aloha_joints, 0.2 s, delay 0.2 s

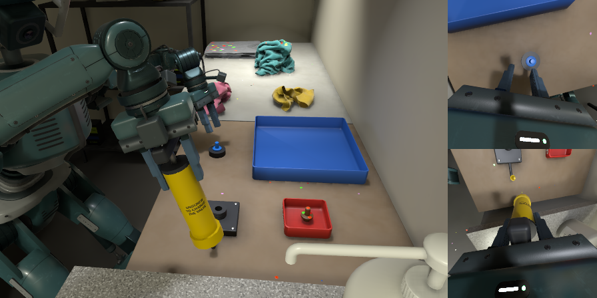R joints 115 39 -88 92 -82 96 -57, 512 -175 239, 29 3 -96, 89 35 28, 45. L joints 49 79 -37 134 80 -86 38, 384 295 79, 37 -9 -93, -22 -97 0, 33. Torso joints 257. Base. Camera 717 -550 539, -29 81 -51, 95 32 -3
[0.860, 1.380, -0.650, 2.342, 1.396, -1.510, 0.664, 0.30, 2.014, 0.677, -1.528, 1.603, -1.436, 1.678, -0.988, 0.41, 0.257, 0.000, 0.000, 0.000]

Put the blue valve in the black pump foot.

[0.850, 1.380, -0.656, 2.343, 1.385, -1.499, 0.665, 0.30, 2.015, 0.677, -1.528, 1.603, -1.436, 1.679, -0.988, 0.32, 0.257, 0.000, 0.000, 0.000]
